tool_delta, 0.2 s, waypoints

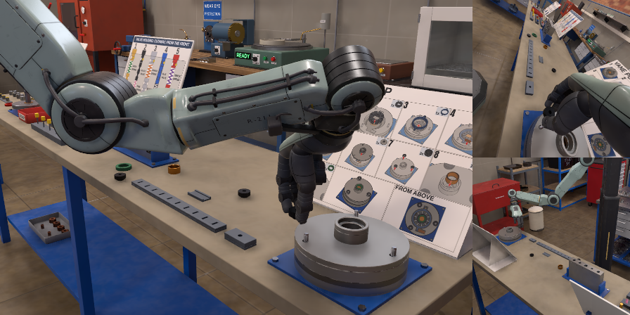R 102 319 705, -1 100 1, -19 -1 98, 21, tips 20 36 149, 31 76 150, 8 76 150, -13 52 68. Base. Camera 430, 0 31 95, 100 0 0

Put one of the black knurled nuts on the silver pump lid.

R493484513501499501485t501511497i499495499m500494498r500500500 B500500500
